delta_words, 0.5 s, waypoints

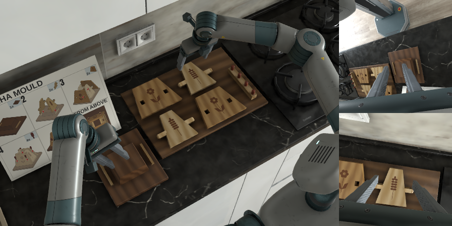R 101 1331 1097, -12 97 21, 86 0 52, 101. L -137 1169 595, 35 92 16, -84 38 -39, 40. Base. Camera 1430, 1 84 54, 100 -1 0

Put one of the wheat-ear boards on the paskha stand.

R left 1 down 70 tipaway 0 L right 0 B500500500
